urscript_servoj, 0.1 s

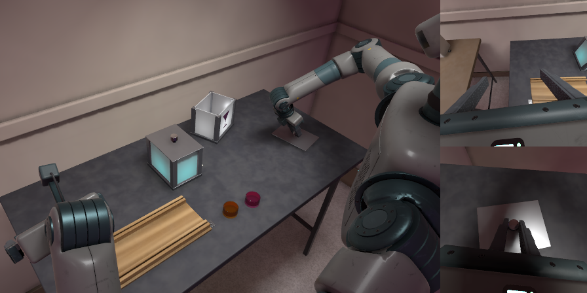R joints 62 75 -99 103 -122 89 159, 370 -642 30, -29 -50 -82, -87 50 0, 25. L joints 41 64 -23 121 -116 74 25, 646 373 346, 69 -24 -69, -29 -96 4, 128. Torso joints 791. Camera 204 622 908, 30 -72 -63, -90 -44 8
servoj([1.0856, 1.3037, -1.7329, 1.8007, -2.1304, 1.5593, 2.7697]) # right
rq_move(205) # right
servoj([0.7095, 1.1118, -0.4001, 2.1097, -2.0177, 1.2915, 0.4382]) # left
rq_move(0) # left
set_torso([0.791])

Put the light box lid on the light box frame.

servoj([1.1158, 1.3313, -1.7137, 1.8439, -2.1227, 1.6038, 2.7535]) # right
rq_move(255) # right
servoj([0.7080, 1.1132, -0.3991, 2.1105, -2.0171, 1.2903, 0.4384]) # left
